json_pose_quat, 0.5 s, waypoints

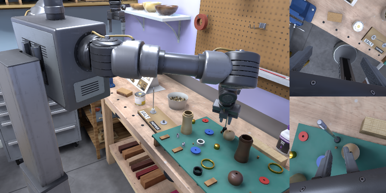R 591 -452 147, 42 8 -91, 18 -98 0, 26. L 555 289 468, 0 0 -100, 0 -100 0, 110. Base. Camera -319 -783 725, 65 61 -45, 69 -72 1
{"right": {"position": [0.591, -0.452, 0.147], "rotation": [0.021, -0.972, -0.091, -0.217], "gripper": 0.026}, "left": {"position": [0.555, 0.289, 0.468], "rotation": [0.000, 1.000, 0.000, 0.000], "gripper": 0.110}, "base": [0.000, 0.000, 0.000]}

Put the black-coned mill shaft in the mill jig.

{"right": {"position": [0.630, -0.443, 0.117], "gripper": 0.022}, "left": {"position": [0.555, 0.290, 0.468]}}
